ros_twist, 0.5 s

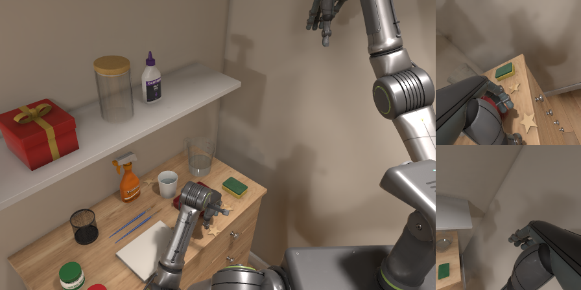R 710 -13 1571, 0 0 -100, 100 0 0, 114, tips 18 -13 147, 25 124 148, 5 125 149, -15 125 145, -33 123 122. L 564 272 931, 1 0 -100, -91 41 -1, 50, tips 18 -21 148, 28 -88 149, 8 -89 149, -12 -48 79, -26 -46 71. Camera -246 383 1885, 79 -11 -60, -8 -99 8

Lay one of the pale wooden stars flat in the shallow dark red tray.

right_twist: {linear: {x: -0.001, y: 0.001, z: 0.000}, angular: {x: 0.00, y: 0.00, z: 0.00}}
right_gripper: {position: 0.114}
right_thumb: {thumb_x: 0.000, thumb_y: 0.000, thumb_z: 0.000}
right_index: {index_x: 0.000, index_y: 0.000, index_z: 0.000}
right_middle: {middle_x: 0.000, middle_y: 0.000, middle_z: 0.000}
right_ring: {ring_x: 0.000, ring_y: 0.000, ring_z: 0.000}
right_little: {little_x: 0.000, little_y: 0.000, little_z: 0.000}
left_twist: {linear: {x: 0.003, y: -0.018, z: -0.018}, angular: {x: -0.01, y: 0.01, z: -0.01}}
left_gripper: {position: 0.046}
left_thumb: {thumb_x: 0.000, thumb_y: -0.004, thumb_z: 0.000}
left_index: {index_x: 0.000, index_y: 0.002, index_z: 0.000}
left_middle: {middle_x: 0.000, middle_y: 0.000, middle_z: 0.000}
left_ring: {ring_x: 0.000, ring_y: 0.001, ring_z: -0.001}
left_little: {little_x: 0.000, little_y: 0.000, little_z: -0.001}
